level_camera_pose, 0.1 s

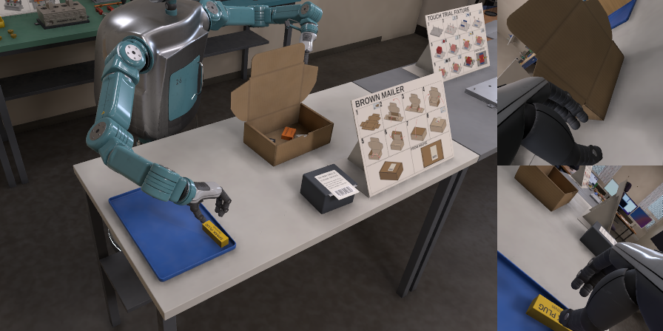R -49 824 878, 15 98 10, 82 -18 55, 31, tips 15 24 125, 21 70 126, 4 70 126. L 243 756 1623, -2 99 -17, 9 17 98, 36, tips 15 -21 125, 21 -72 126, 4 -72 125. Base. Camera 905, 4 60 80, 100 -6 0
R488706470515598510582482555031t500500500i500500500m500500500 L561689656498599483509517598036t500500500i500500500m500500500 B500500500

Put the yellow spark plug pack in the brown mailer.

R488708470514599510582483555031
